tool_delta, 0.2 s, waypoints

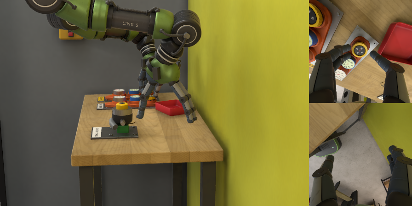R 26 343 1302, 6 100 0, 90 -6 -43, 126, tips 0 -75 146, 12 74 147, -12 74 147. L -18 424 1961, -2 100 3, 60 3 -80, 45, tips 0 32 146, 12 -30 147, -12 -30 147. Base. Camera 481, 0 23 97, 100 1 0

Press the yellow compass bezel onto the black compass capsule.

R500500500 L500501510500500500499t500500500i500500501m500500500 B500500500
